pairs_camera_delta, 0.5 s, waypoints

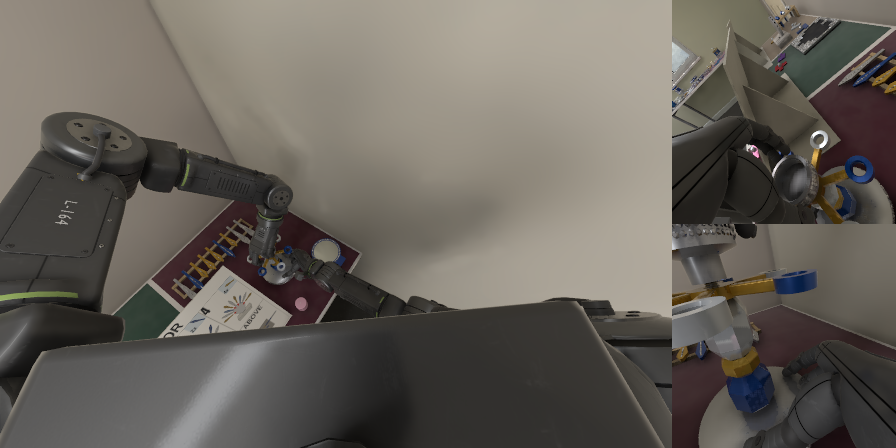R -177 141 785, -76 42 50, -16 -86 48, 49, tips 18 -2 105, 16 80 106, 6 38 53, -8 36 47, -18 35 43. L -202 77 653, 1 47 88, 47 -78 42, 56, tips 12 -5 105, 20 -73 106, 5 -74 105, -8 -33 53, -18 -33 48. Base. Head -5 61. Camera 781, 0 -48 -87

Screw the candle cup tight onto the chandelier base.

R: position x=-1 y=+4 z=+4 rotation rx=-0.4 ry=+0.5 rz=-0.3 grip=-15 thumb thumb_x=-4 thumb_y=+16 thumb_z=+1 index index_x=-2 index_y=-16 index_z=+1 middle middle_x=+0 middle_y=+0 middle_z=+0 ring ring_x=+0 ring_y=-1 ring_z=+0 little little_x=+0 little_y=+0 little_z=+0 | L: position x=+2 y=-2 z=+1 rotation rx=-0.9 ry=-35.0 rz=-64.7 grip=-1 thumb thumb_x=+0 thumb_y=+0 thumb_z=+0 index index_x=+0 index_y=+1 index_z=+0 middle middle_x=+0 middle_y=+0 middle_z=+0 ring ring_x=+0 ring_y=+0 ring_z=+2 little little_x=+1 little_y=+0 little_z=+1 | base forward=+0 left=+0 turn_left=+0.0
